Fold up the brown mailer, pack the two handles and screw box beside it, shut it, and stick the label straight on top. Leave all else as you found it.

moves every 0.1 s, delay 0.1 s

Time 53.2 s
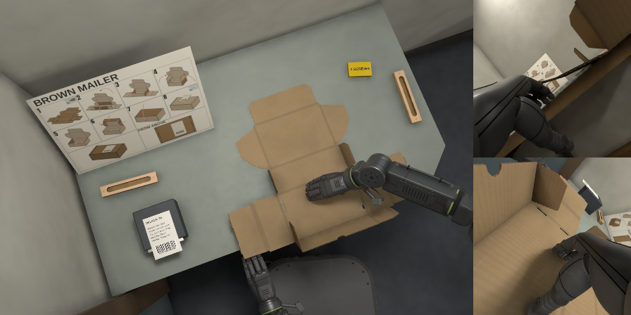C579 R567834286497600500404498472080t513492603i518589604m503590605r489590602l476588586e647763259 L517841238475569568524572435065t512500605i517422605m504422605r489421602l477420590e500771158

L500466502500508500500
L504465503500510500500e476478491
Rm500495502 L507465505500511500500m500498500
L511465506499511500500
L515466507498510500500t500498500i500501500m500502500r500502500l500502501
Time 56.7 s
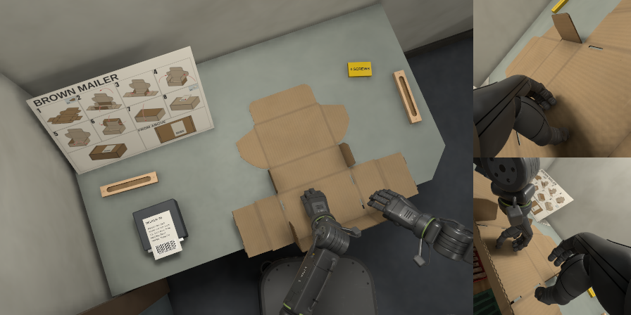C579 R596806271472593524429463559043t512511604i518567605m503567605r490568602l477570591e690761216 L559834276501600499515498401039t513487604i517436605m503435604r490434602l477433592e525787188

R534516472509519509500
R537528469511517509500 Li501498501m501499501
R539541465512516507500
R537549465511515506500 Lm501498502
R528555479508512504500 Li501497502
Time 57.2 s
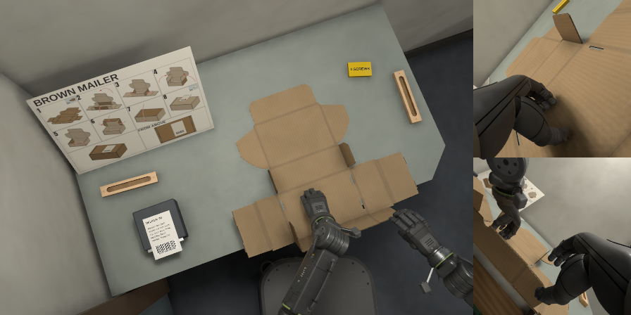C579 R612816259467582547453443568043t512511604i518568605m503567605r490568602l477570591e676763168 L559834276501600499515499401039t513487604i518436605m503435604r490434602l477433592e524787188

R517554496 Lt499500501
R507540506502504501500
R502522507 Li500497501m500498501
Lt499500500
Li500495500
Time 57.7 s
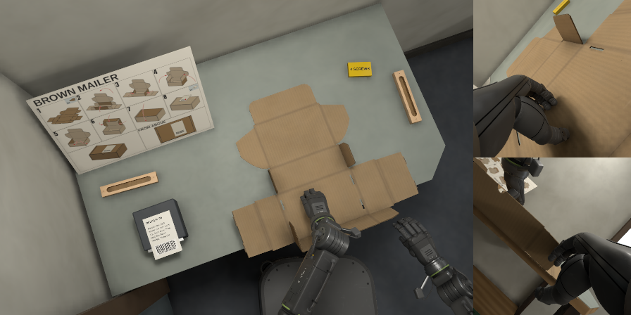C579 R616830258469579553459439568043t512511604i518568605m503567605r490568602l477570591e662769163 L559834276501600500515500401039t513487605i518436606m504436605r490434602l477433592e524787188

Lm500497501
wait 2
Li501495501
R499501503
R499502504 Lt500501500
hold
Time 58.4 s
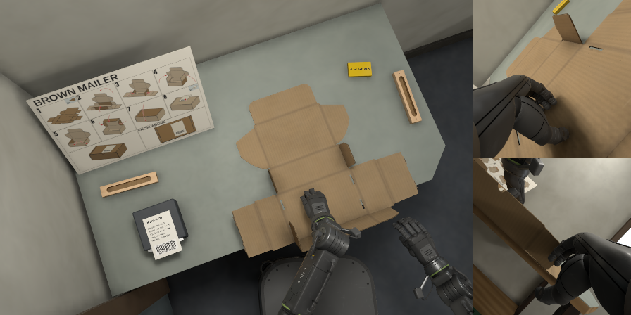C579 R616831258469579552459439568043t512511604i518568605m503567605r490568602l477570591e661769163 L559834276501600500515499401039t513486605i517435605m503435605r490434602l477433592e524787188

Lt500501499
Lm500497502
Li501494501
hold
R499502502500500500500 Lt500500501
R498508503502501501500
R497512508503501502500 Li501493501
